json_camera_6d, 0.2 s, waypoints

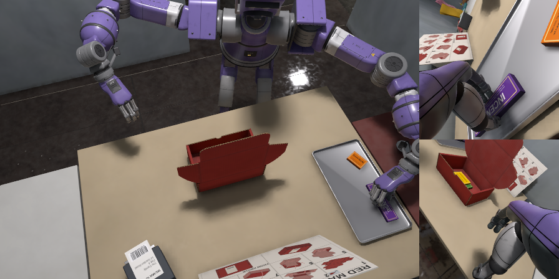R -289 -110 1142, 2 52 86, 65 64 -40, 75, tips 15 2 124, 21 91 125, 4 91 125, -13 93 122. L 594 208 1110, 9 84 54, 96 -22 18, 34, tips 14 -19 124, 20 -68 126, 4 -67 125, -13 -61 122. Base. Camera 1889, -2 -52 -86
{"right": {"position": [-0.289, -0.110, 1.142], "rotation": [0.757, -0.567, 0.325, 0.653, 0.642, -0.401], "gripper": 0.075, "thumb": [0.015, 0.002, 0.124], "index": [0.021, 0.091, 0.125], "middle": [0.004, 0.091, 0.125], "ring": [-0.013, 0.093, 0.122]}, "left": {"position": [0.594, 0.208, 1.110], "rotation": [-0.268, -0.500, 0.824, 0.959, -0.218, 0.179], "gripper": 0.034, "thumb": [0.014, -0.019, 0.124], "index": [0.020, -0.068, 0.126], "middle": [0.004, -0.067, 0.125], "ring": [-0.013, -0.061, 0.122]}, "base": [0.000, 0.000, 0.000]}

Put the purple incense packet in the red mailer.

{"right": {"position": [-0.289, -0.110, 1.141], "rotation": [0.757, -0.567, 0.325, 0.653, 0.642, -0.401], "gripper": 0.075, "thumb": [0.015, 0.002, 0.124], "index": [0.021, 0.091, 0.125], "middle": [0.004, 0.091, 0.125], "ring": [-0.013, 0.092, 0.122]}, "left": {"position": [0.595, 0.202, 1.102], "rotation": [-0.265, -0.504, 0.822, 0.960, -0.222, 0.173], "gripper": 0.018, "thumb": [0.016, -0.036, 0.121], "index": [0.020, -0.056, 0.122], "middle": [0.004, -0.062, 0.124], "ring": [-0.013, -0.061, 0.122]}, "base": [0.000, 0.000, 0.000]}
